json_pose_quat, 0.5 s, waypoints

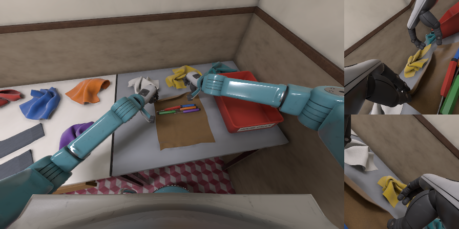R 613 -84 65, 24 9 -97, 91 31 26, 43, tips 15 17 124, 21 76 125, 4 76 125. L 555 83 56, 39 -14 -91, -86 31 -41, 0, tips 16 -39 125, 23 -53 126, 4 -49 126. Base. Head 0 57. Camera 143 0 555, 54 0 -84, 0 -100 0
{"right": {"position": [0.613, -0.084, 0.065], "rotation": [0.073, 0.577, 0.806, 0.110], "gripper": 0.043, "thumb": [0.015, 0.017, 0.124], "index": [0.021, 0.076, 0.125], "middle": [0.004, 0.076, 0.125]}, "left": {"position": [0.555, 0.083, 0.056], "rotation": [0.121, -0.561, 0.801, -0.171], "gripper": 0.000, "thumb": [0.016, -0.039, 0.125], "index": [0.023, -0.053, 0.126], "middle": [0.004, -0.049, 0.126]}, "base": [0.000, 0.000, 0.000], "head": [-0.001, 1.000]}

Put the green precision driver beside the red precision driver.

{"right": {"position": [0.625, -0.083, 0.035], "rotation": [0.024, 0.586, 0.809, 0.030], "gripper": 0.041, "thumb": [0.015, 0.018, 0.124], "index": [0.021, 0.075, 0.125]}, "left": {"thumb": [0.016, -0.055, 0.120], "index": [0.020, -0.040, 0.121], "middle": [0.005, -0.044, 0.124]}}
